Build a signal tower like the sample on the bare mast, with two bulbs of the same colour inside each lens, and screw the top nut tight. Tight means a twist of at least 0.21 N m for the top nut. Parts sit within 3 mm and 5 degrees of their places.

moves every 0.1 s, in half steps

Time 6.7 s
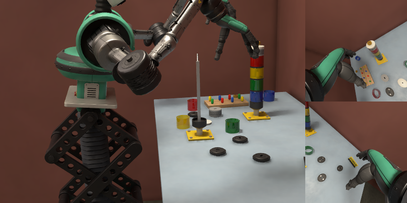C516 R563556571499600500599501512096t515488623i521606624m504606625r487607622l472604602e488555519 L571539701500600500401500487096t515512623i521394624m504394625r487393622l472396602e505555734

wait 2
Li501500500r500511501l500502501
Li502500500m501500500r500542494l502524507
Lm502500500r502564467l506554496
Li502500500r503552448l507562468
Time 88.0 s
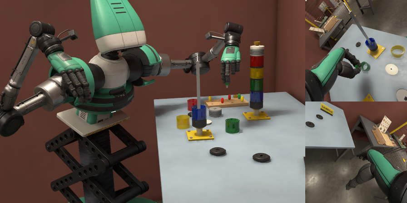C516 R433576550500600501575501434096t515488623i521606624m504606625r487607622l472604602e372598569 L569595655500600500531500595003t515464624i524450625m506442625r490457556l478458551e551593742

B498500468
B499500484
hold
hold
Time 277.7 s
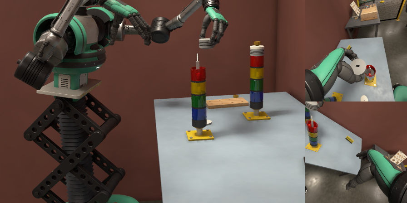C516 R480540566500600501597501477096t515488623i521606624m504606625r487607622l472604602e405557557 L549551638467593482452500587051t515489625i524422625m506423625r490457556l478459551e505548724

hold
L500498500
hold
hold
L486502491
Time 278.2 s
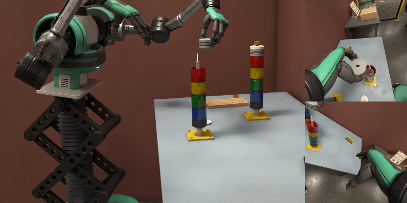C516 R480540566500600501597501477096t515488623i521606624m504606625r487607622l472604602e405557557 L549551638467593482452500588051t515489625i524422625m506423625r490457556l478459551e505548723

L471504485
L456508475502498501500
L453510472e499514504
L464512478
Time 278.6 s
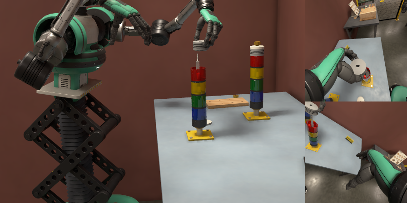C516 R480540566500600501597501477096t515488623i521606624m504606625r487607622l472604602e405557557 L542553633467593482451499587051t515489625i524422625m506423625r490457556l478459551e505551724

L482512491
L494512498
L499510502
L499506502
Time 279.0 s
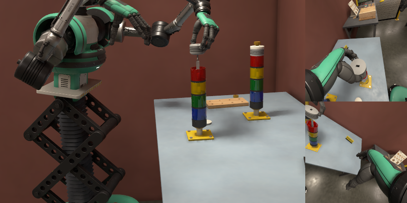C516 R480540566500600501597501477096t515488623i521606624m504606625r487607622l472604602e405557557 L539555632467593482451499587051t515489625i524422625m506423625r490457556l478459551e505553724

hold
hold
L500500500
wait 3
L500512500
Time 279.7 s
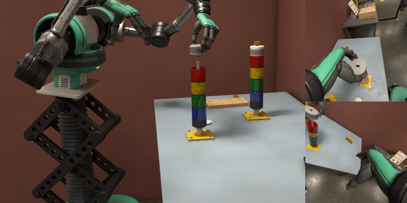C516 R480540566500600501597501477096t515488623i521606624m504606625r487607622l472604602e405557557 L539556632467593482451499587051t515489625i524422625m506423625r490457556l478459551e505553725

L500524500
L499532502
L499530502
L499530502
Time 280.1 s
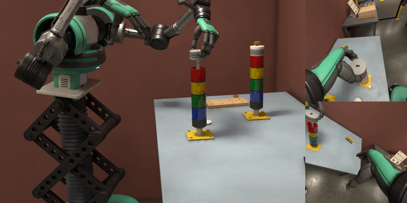C516 R480540566500600501597501477096t515488623i521606624m504606625r487607622l472604602e405557557 L539561632467593482451499587051t515489625i524422625m506423625r490457556l478459551e504557726

L500526500
L500526500
L500526500
L499522502
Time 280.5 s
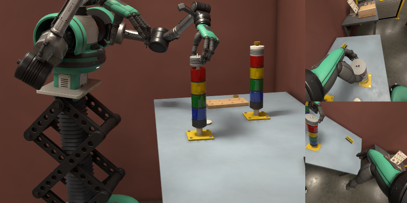C516 R480540566500600501597501477096t515488623i521606624m504606625r487607622l472604602e405557557 L539567632467593482452499587051t515489625i524422625m506423625r490457556l478459551e504560727

L499518502
L500510500
L500504500
hold
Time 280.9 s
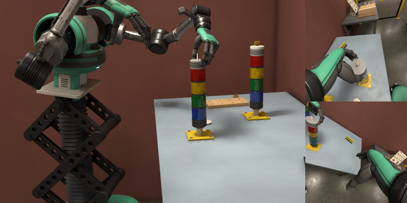C516 R480540566500600501597501477096t515488623i521606624m504606625r487607622l472604602e405557557 L539570632467593482452499587051t515489625i524422625m506423625r490457556l478459551e503561727

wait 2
Lt501489499i499506499m500505499
L500500500500498500500t499500500i500501500m500501500
Lt500501500i500499500m500499500
L499500502500500500500t500501500i500498500m500498500
Lt500501500i500497500m500497500
L502500501500500500500t500502500i500497500m500497500
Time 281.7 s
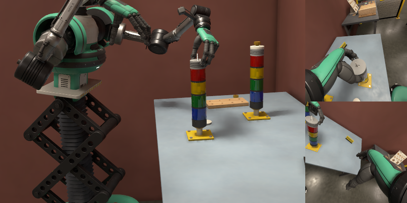C516 R480540566500600501597501477096t515488623i521606624m504606625r487607622l472604602e405557557 L539570632467593482451499587056t515491625i524420625m506420625r490457556l478459551e503562727

L514500509t500507500i500490500m500490500r500502504l500500502
L530498517t500512500i500486500m500485500l500501503
L554494531500502500500i500487500m500486500r500502507l501502506
L567496544501502498500t500505500r500501505l500501503
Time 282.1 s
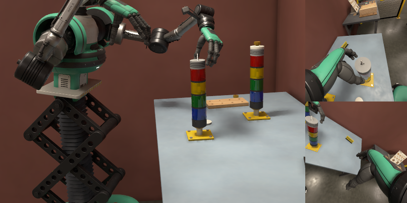C516 R479540566500600501597501477096t515488623i521606624m504606625r487607622l472604602e405557557 L545570636467593482451499587080t515502625i524406625m506406626r490459560l478460554e504560727

L553526553503502493500r500500504
L527560555506500487500r500500502l500500502
L506586556508500483500r500500502
L494592555509500482500r500500502e486552568
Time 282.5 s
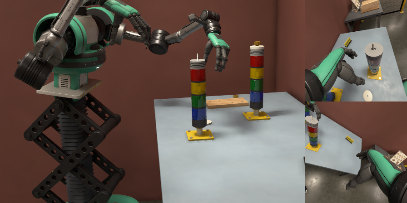C516 R480540566500600501597501477096t515488623i521606624m504606625r487607622l472604602e406557557 L553579647474595486452500588084t515503625i524404625m506404625r490459564l478460557e503564734

L488594552509502482500l500500502
L487594551510502485500r500500501
L488594550510502485500
L490594551508500483500
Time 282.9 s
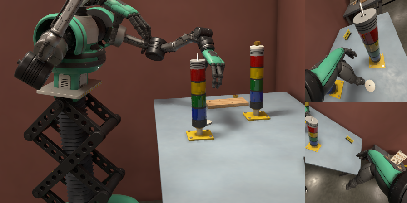C516 R480540566500600501597501477096t515488623i521606624m504606625r487607622l472604602e405557557 L551599657485599493453500588084t515503625i524404625m506404625r490460566l478460559e499574747

L488594552509502482500l501501501
L490594551508502483500
L490596544507502485500
L492596535506500489500
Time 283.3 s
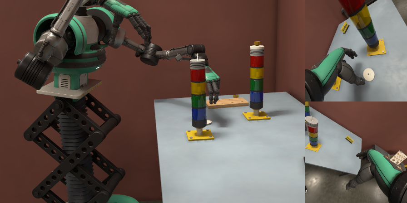C516 R479540566500600501597501477096t515488623i521606624m504606625r487607622l472604602e405557557 L550618667497600498453500588084t515503625i524404625m506404625r490460566l479461560e492581758

L495586522505500494500
L498572509
L499550502
L498532499
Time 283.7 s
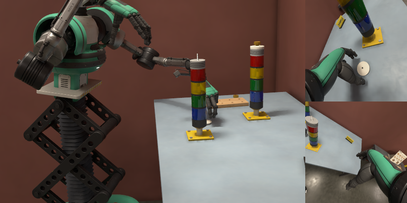C516 R480540566500600501597501477096t515488623i521606624m504606625r487607622l472604602e405557557 L549634670500600500454500589084t515503625i524404625m506404625r490460566l479461560e488586759

hold
L500504500
hold
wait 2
L498508499t500496500i499505500m500505500
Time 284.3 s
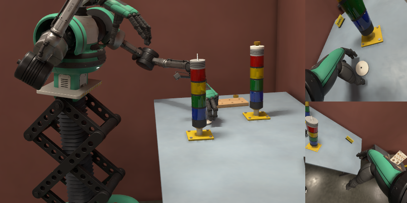C516 R480540566500600501597501477096t515488623i521606624m504606625r487607622l472604602e405557557 L549635670500600500453500588084t515503625i524404625m506404625r490460566l479461560e488586759

L497518500
L497526500i500505500m500505500e497502500
L499528502t500497500i500505500m500505500
L502522501t500497500i500505500m500505500
